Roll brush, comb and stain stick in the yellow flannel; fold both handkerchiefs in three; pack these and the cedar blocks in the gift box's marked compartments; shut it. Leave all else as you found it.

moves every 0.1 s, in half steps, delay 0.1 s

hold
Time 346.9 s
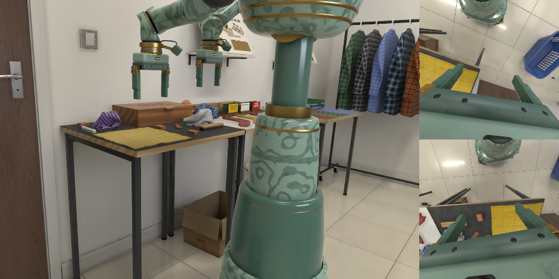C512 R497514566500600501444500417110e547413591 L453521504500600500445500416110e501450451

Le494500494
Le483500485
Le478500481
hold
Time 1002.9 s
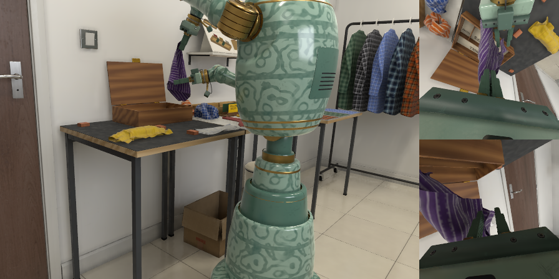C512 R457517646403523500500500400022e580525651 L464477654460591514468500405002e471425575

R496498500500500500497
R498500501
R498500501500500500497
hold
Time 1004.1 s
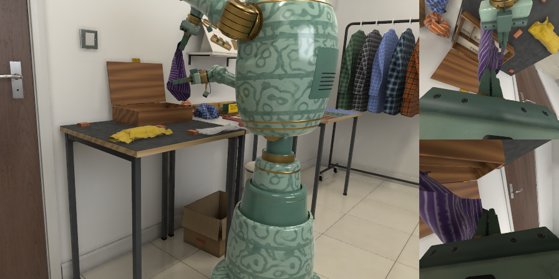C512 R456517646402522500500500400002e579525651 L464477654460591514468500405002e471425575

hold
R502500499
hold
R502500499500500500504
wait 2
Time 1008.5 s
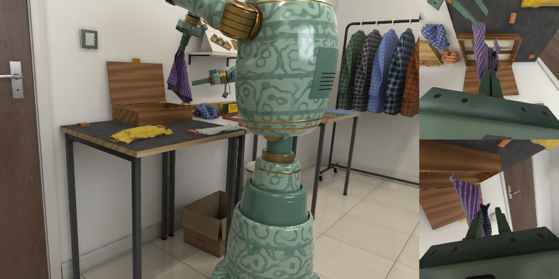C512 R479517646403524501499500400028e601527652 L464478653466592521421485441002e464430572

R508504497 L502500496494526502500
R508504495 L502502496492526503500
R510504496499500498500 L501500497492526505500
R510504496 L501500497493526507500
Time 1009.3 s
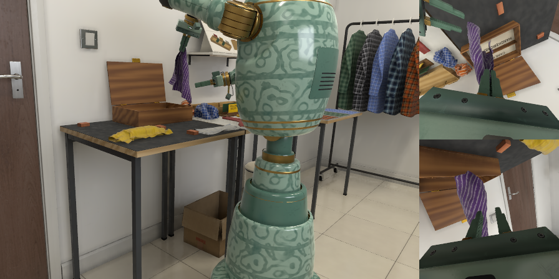C512 R482519645403524501499500400028e605527651 L465479651468592524406473480002e460434570

R510502496 L501500494494526509500
R510504496 L501500494493528507500
R510504496 L501500497493526507500
R508504497 L501502497494526509500
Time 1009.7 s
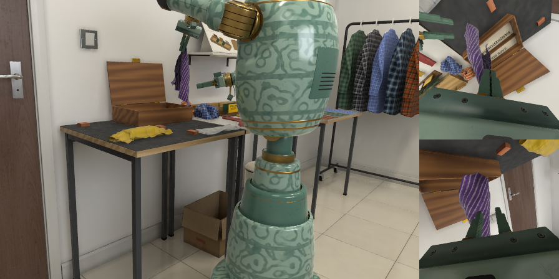C512 R485520644403525502498500400028e607527650 L465479651468591526406467501002e459435569

R508504497499500498500 L500500496494526509500
R510504496 L500500496494526509500
R510504496 L501500497494526509500
R508504497 L501500497494526509500
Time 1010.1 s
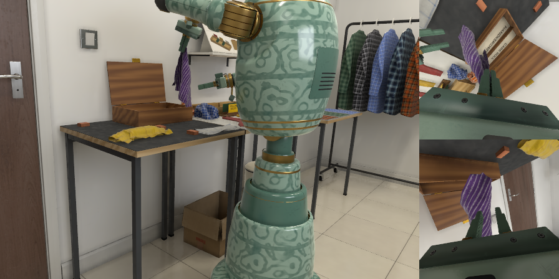C512 R486521643403526502498500400028e609527649 L464479650467590528411461522002e457437568

R508502497 L500500496494526509500
R510502496 L500500496494526509500
R510504496 L500500496492526510500
R508506497500502500500 L500500496491524513500
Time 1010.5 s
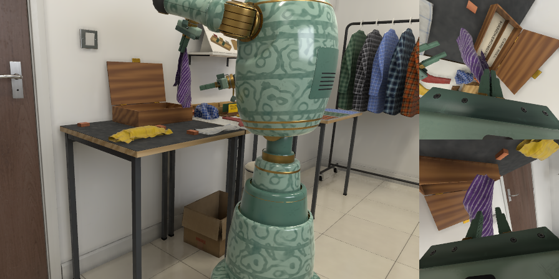C512 R488522643403526502498500400028e611527649 L464479649467590530420457541002e456439566

R508504497 L500502496492524514500
R510502496 L500502496494524513500e496514500
R510504496501500497500 L498500497494524513500
R508504497 L498498497494524513500
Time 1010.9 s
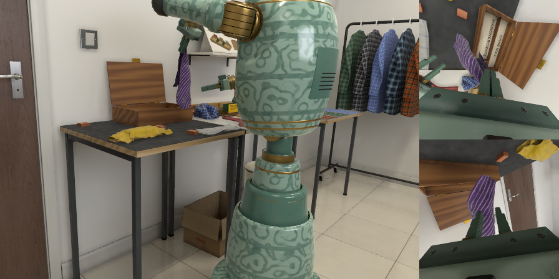C512 R490523642403526503497500400028e613528647 L464480649464588531434452558002e455441566

R510504496 L501500497493524511500
R510504496 L499500498491524513500
R508504497 L500500496492524514500
R508504497 L500500496494524513500
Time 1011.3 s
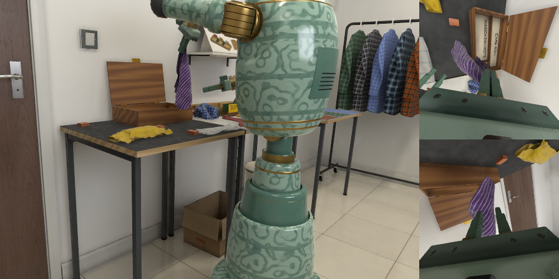C512 R492524642404527503497500400028e615528647 L464480648461586533451450572002e454442566

R508504495 L498500497494524513500
R508504495500502500500 L499500498493524511500
R508502497 L499500498493522511500
R506502498 L501500497495518510500
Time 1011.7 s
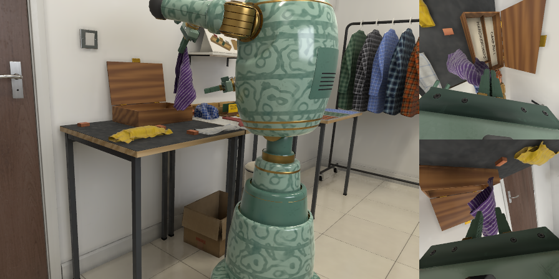C512 R494526641404527504496500400028e617528645 L463480648460584536470451581002e453444564

R506502498 L501500497495514508500
L499500498498510504500
R502500499 L499498498499504503500
hold
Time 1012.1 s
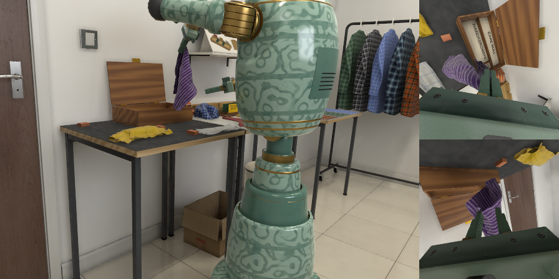C512 R495526641404527504496500400028e618528645 L463480647459583538480452585002e452445564

hold
hold
L502500499
hold
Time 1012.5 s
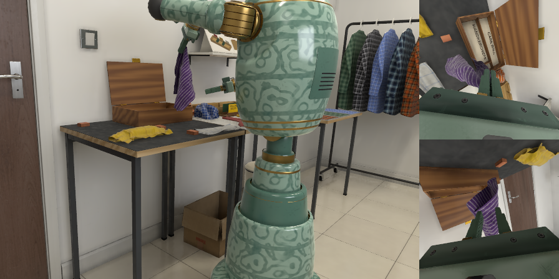C512 R495526641404527504496500400028e618528645 L463480647458583537480452585002e452445564

hold
L500498500499504506500
L499498498497508511500
L499498498496512517500
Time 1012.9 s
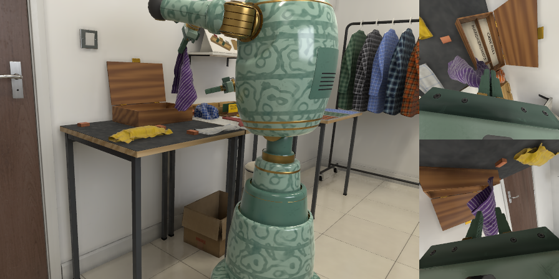C512 R495526641404527504496500400028e618528645 L463480647457582538483452586002e452445564

L496496498497514521500
L496496498496516524500
L498496497496516524500
L498498497495516522500
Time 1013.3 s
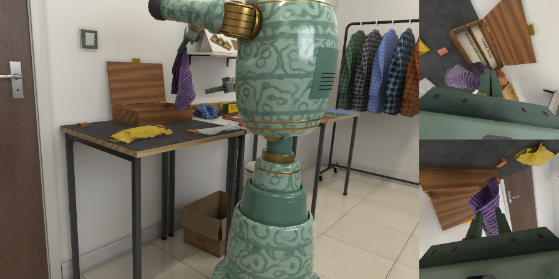C512 R495526641404527504496500400028e618528645 L462480647448576540501453588002e452445564

L497498499495516522500
L497496499496516524500
L499496498496516524500
L498496497496516524500
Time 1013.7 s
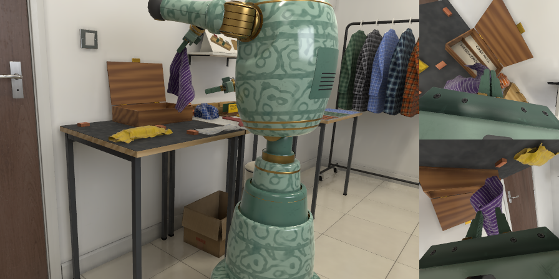C512 R495526641404527504496500400028e618528645 L462479647441567545519458589002e452445563

L498496497495516522500
L499498498495516522500
L499498498496516524500
L497496499496516524500
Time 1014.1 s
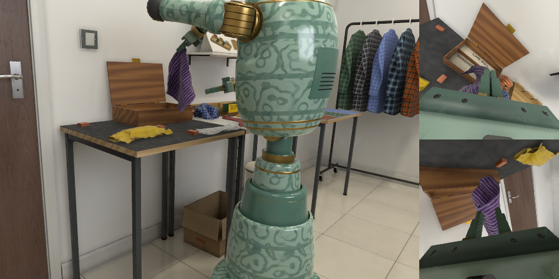C512 R495526641404527504496500400028e618528645 L461479646436558550537467587002e452446563

L499496498496516524500
L499496498496516524500
L500496500495516522500
L500496500496514519500
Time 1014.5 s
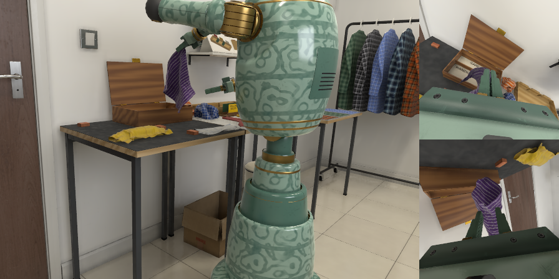C512 R495526641404527504496500400028e618528645 L461478646433548556552478582002e451447561

L499496498497512518500
L501498497497508514500
L502498499498506508500
hold
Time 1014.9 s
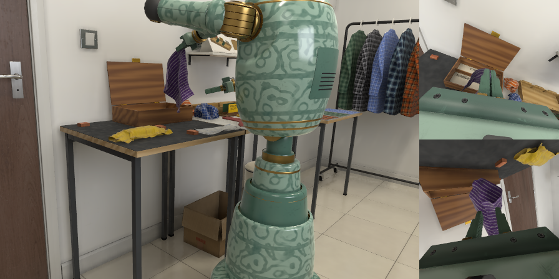C512 R495526641404527504496500400028e618528645 L461478646432542560561487578002e450447560

hold
L500500500
hold
L502500499498500501500
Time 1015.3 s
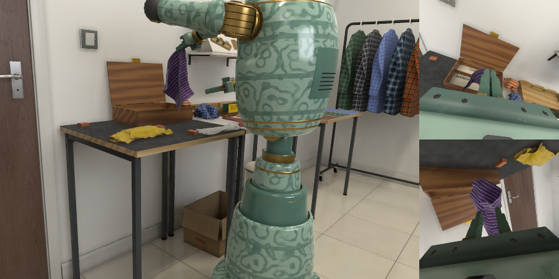C512 R495526641404527504496500400028e618528645 L461478646432541561562487578002e450447560

hold
hold
hold
hold
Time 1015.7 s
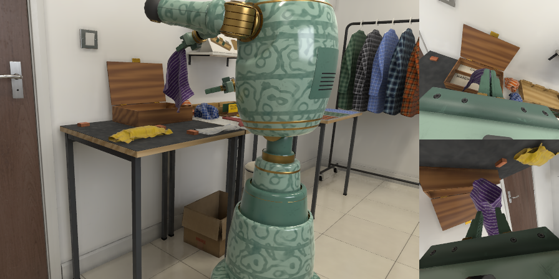C512 R495526641404527504496500400028e618528645 L461478646432541561562488578002e450447560

hold
hold
hold
hold
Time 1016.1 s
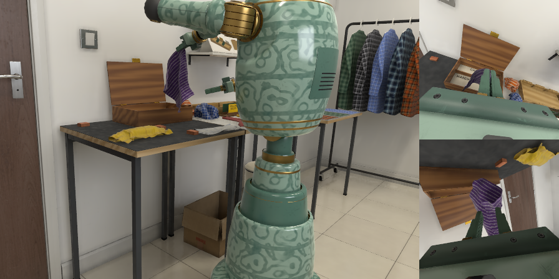C512 R495526641404527504496500400028e618528645 L461478646432541561562488578002e450447560

hold
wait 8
R499500498499498498500 L500498500500506500500
R497500499499494498500 L500498500501510502500
R494498499500492500500 L502498499501516502500
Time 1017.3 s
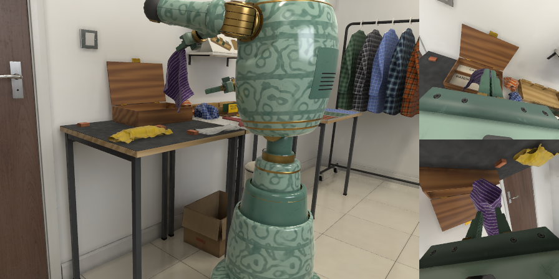C512 R494526641404528502497500400028e618527645 L461477646434541562564488576002e449447559

R493498497500490500500 L503500501500520500500
R492498498500488500500 L503500501500522500500
R492500498500488500500 L503500501500522500500
R493500497500488500500 L503498501500522500500
